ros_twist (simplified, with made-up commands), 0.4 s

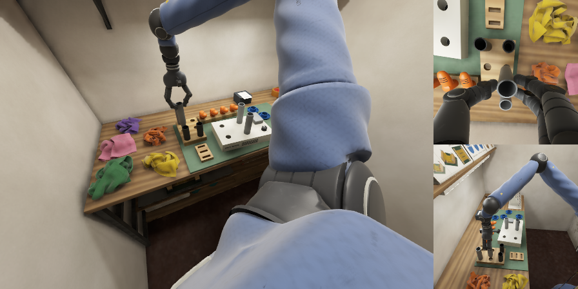R 769 -448 227, 1 1 -100, 38 93 1, 28, tips 0 -26 176, 15 24 178, -15 25 178. Base. Head -46 44. Camera 114 -66 629, 50 -51 -70, -72 -70 0

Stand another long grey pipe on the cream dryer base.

twist: {linear: {x: -0.143, y: -0.067, z: 0.135}, angular: {x: -0.01, y: 0.00, z: -0.04}}
gripper: {position: 0.014}
thumb: {thumb_x: 0.000, thumb_y: 0.000, thumb_z: 0.000}
index: {index_x: 0.000, index_y: 0.000, index_z: 0.000}
middle: {middle_x: 0.000, middle_y: 0.000, middle_z: 0.000}
cmd_vel: {linear: {x: 0.000, y: 0.000}, angular: {z: 0.000}}
head: {pan: 0.00, tilt: 0.00}
